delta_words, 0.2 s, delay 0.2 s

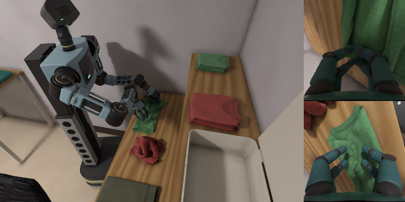R -104 874 789, 28 92 -28, -68 40 62, 33, tips 18 -24 131, 19 25 131, -19 25 131, -19 -24 131. L 4 896 988, 59 79 -15, -76 61 23, 0, tips 19 3 130, 19 -7 131, -19 -3 131, -19 6 131. Base. Camera 921, -3 67 74, 100 5 0

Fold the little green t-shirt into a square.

R right 0 close 1t500500500i500500500m500500500r500500500 L right 4 up 12 near 2 tipaway 2 cw 2 tipleft 5 open 20t500519501i500485501m500482500r500515500 B500500500
